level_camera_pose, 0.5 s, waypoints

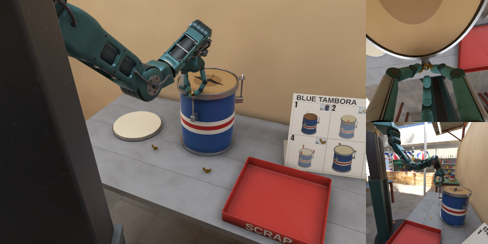R 10 506 961, 1 100 0, 40 0 -92, 22, tips 0 -22 153, 15 9 152, -16 9 153. Base. Camera 831, -2 55 83, 100 4 0
R503626490501600500540500408022t500500500i500500500m500500500 B500500500

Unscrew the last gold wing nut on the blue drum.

R503626490500600500564500424024t500505498i505503501m498501500
